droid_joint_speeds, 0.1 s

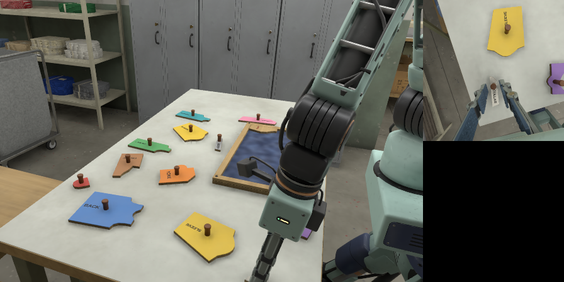R joints -46 18 10 128 -23 31 78, 289 296 896, 17 -1 -98, -5 -100 0, 32. Torso joints 337. Base. Camera 249 699 1335, 29 -84 -45, -94 -34 2

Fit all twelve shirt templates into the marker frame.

[-0.03, 0.05, -0.02, 0.00, -0.05, -0.04, 0.05, 0.77, 0.000, 0.000, 0.000, 0.00]
